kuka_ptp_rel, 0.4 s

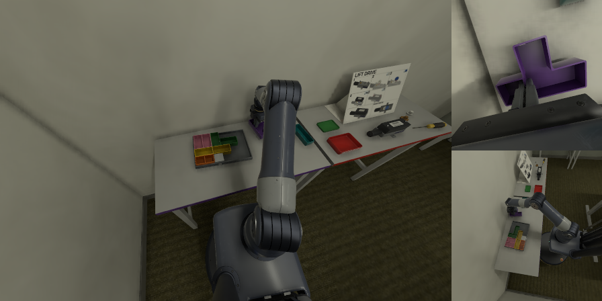R joints 12 64 52 0 63 61, 648 -130 35, 0 0 -100, -96 -30 0, 2. Torso joints 547. Base. Camera 14 143 712, 57 -8 -82, -13 -99 0

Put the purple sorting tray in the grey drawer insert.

PTP_REL {A1 -1.02, A2 -6.73, A3 5.09, A4 0.00, A5 1.57, A6 -4.82}
GRIP(0.0)
